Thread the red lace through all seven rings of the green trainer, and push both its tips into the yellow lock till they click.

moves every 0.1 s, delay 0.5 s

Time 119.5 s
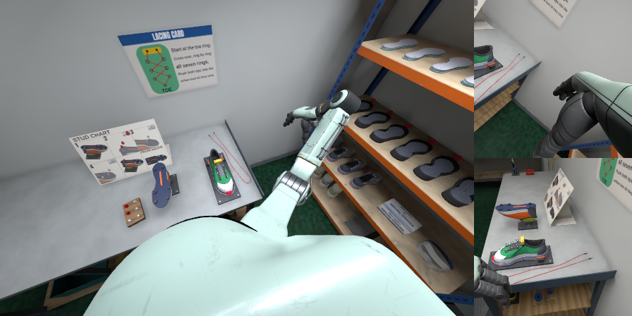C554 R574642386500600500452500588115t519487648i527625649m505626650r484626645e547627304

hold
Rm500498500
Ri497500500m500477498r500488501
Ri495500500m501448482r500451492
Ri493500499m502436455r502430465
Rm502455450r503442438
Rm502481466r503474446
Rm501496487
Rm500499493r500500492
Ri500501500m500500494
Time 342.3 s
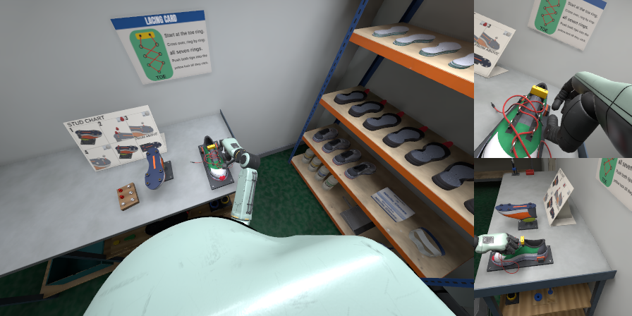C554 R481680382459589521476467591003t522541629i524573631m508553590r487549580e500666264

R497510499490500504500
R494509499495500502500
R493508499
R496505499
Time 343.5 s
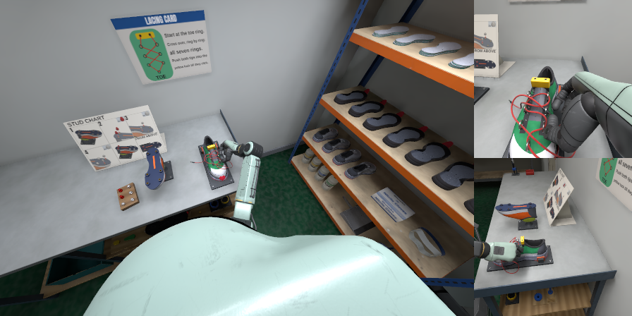C554 R479687381444582489482500598003t522541629i524573631m508553590r487549580e503662276

Rt500503500i501495500
Rt500504500i501495499
Rt500501499i500498499
Rt501502498i501497498m500500498r500500498
Rt501504497i501495497m500500497r500500497
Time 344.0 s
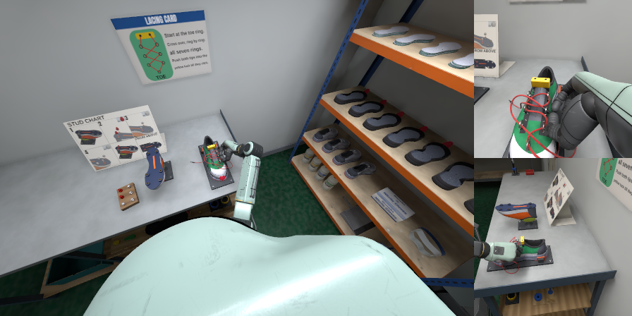C554 R479687381444582489482500598000t522546629i525567631m508553590r487549580e503662276

Rt501505498i501495497m500500496r500500497
Rr500500497
Ri501494497m500500498
Rm500500498
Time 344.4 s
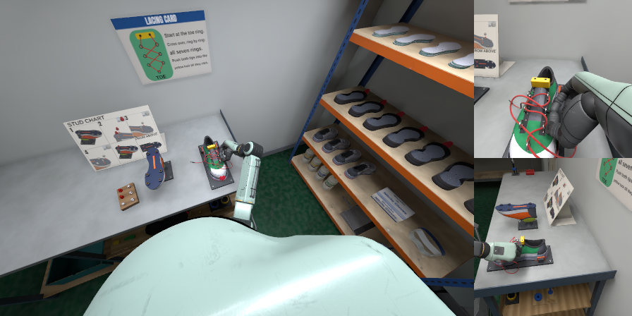C554 R479687381444582489482500598000t522547629i525564631m508553590r487549580e503662276

hold
hold
hold
hold
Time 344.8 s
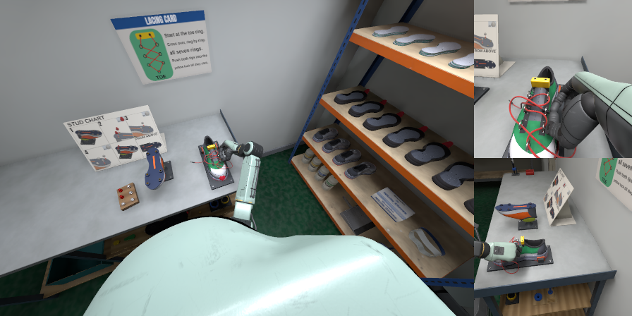C554 R479687381444582489482500598000t522548628i526563631m508553585r487549575e503662276

hold
R500499500502499494500
R500497500504499487500
R499497500505499485500
R500497501506498485500
R500497501506498485500
R502497501505498485500
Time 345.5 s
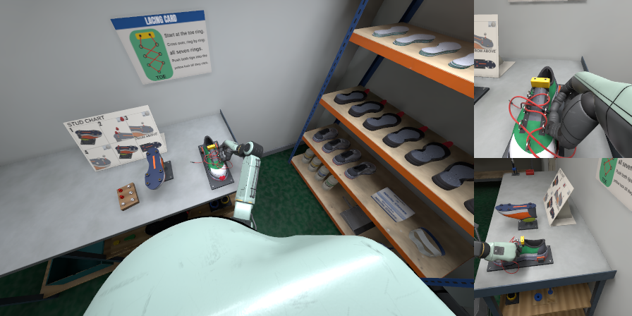C554 R479687381445583490481500598000t522548628i526563631m508553584r487549575e502662276

R510496504503499489500
R518496506502500494500
R514497504501500497500
hold
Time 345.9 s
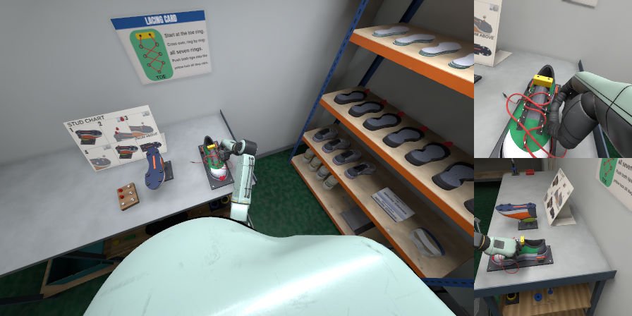C554 R480686382465594496479497598000t522548628i526563631m508553584r487549575e500663275

R501500500t501506497r500501499
hold
R501500501t501507497i501493496m500500499
R510501503501500498500t501508496r500500499
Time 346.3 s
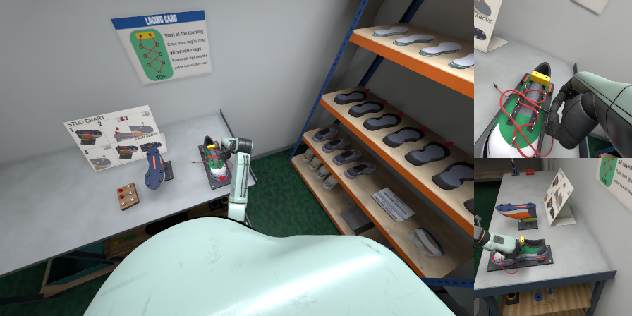C554 R485685383479598500477495597000t522548629i526563631m508553584r487549575e500662276

R521502506501500497500i501492495
R528503508501501497500
R532503509501501496500t501509495i501491494m500500499r500500499
R533503510501501495500t502510495i502490494
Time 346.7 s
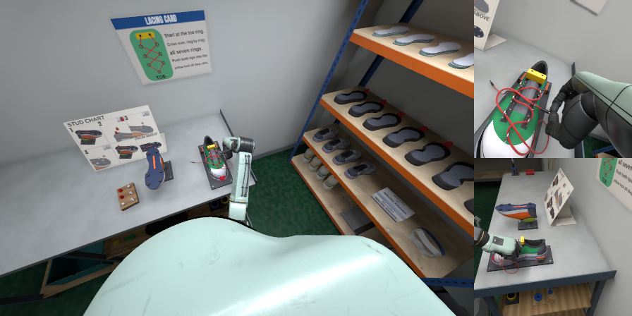C554 R486685383479598500477496597000t522548629i526563631m508553584r487550574e500662276

R532503510501501495500
R527503507501501496500t502511494i501489493m500500499
R521502506501501497500
R512501503501500498500t502508495i497493495
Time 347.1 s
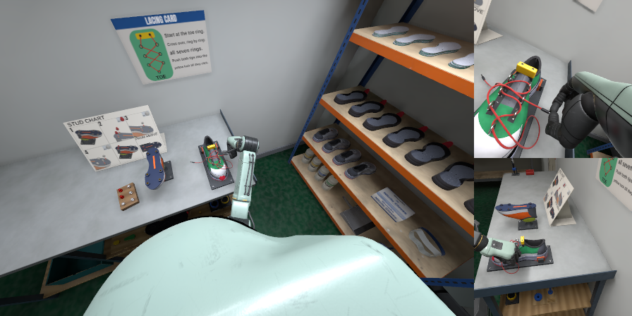C554 R496686386484599501478495597000t522548629i525563631m508553583r487549574e503661278

Rt504505497i499495497
R500500500t504504498i499497498m500500502r500500501
hold
Rm500500503r500500502
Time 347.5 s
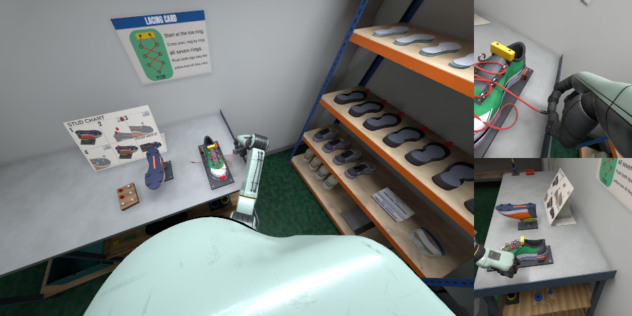C554 R509687390490599503479495598000t521548629i528562631m508553582r487549573e506659281

hold
hold
hold
R506490501501502496500
